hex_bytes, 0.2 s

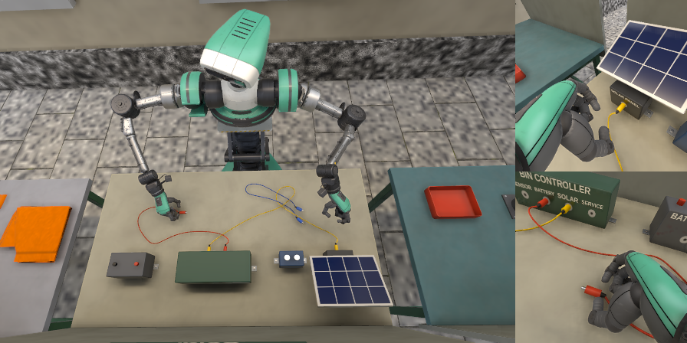R -411 1191 381, 47 88 0, 0 0 -100, 15, tips 17 26 107, 17 68 108, 6 44 74, -10 40 66, -21 40 59. L 274 1050 294, -23 88 -41, -87 0 49, 16, tips 17 -25 106, 17 -69 108, 6 -44 74, -10 -41 66, -22 -39 60. Base. Camera 1211, -3 90 44, 100 3 0

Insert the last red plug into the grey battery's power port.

8008078C6800800800EAC80081A8008007E6800800800800800800800800800800800800800800800800D4D800800800800800800800800800800800800800800800800800800
